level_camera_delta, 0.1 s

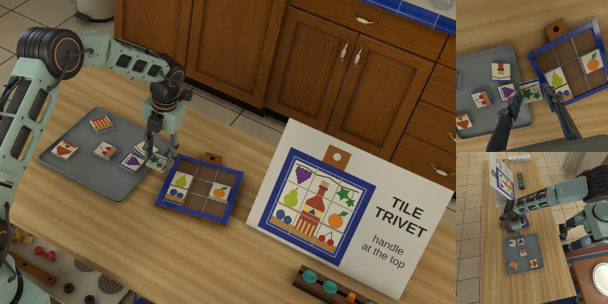R -20 1146 1129, 0 100 -1, 90 0 -43, 51. Base. Camera 1223, 10 70 71, 99 -14 0

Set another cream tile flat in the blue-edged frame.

R563501500500492499495
